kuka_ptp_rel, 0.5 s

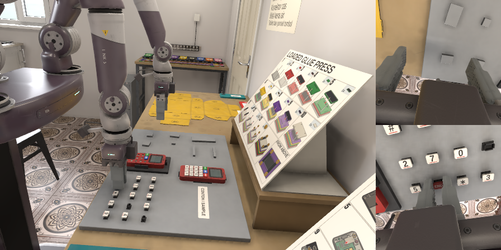R joints -11 26 38 112 1 3 11, 336 -136 872, 0 0 -100, -1 -100 0, 15. L joints 5 22 29 106 0 22 -5, 403 218 943, 1 0 -100, 0 -100 0, 94. Torso joints 760. Base. Camera 502 -679 1274, 0 92 -39, 100 3 7

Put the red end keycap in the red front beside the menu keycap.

R: PTP_REL {A1 -1.31, A2 -3.46, A3 -2.27, A4 1.62, A5 -0.43, A6 4.15, A7 1.74}
R: GRIP(12.3)
L: PTP_REL {A1 0.03, A2 -0.03, A3 0.01, A4 0.03, A5 0.02, A6 -0.02, A7 -0.05}
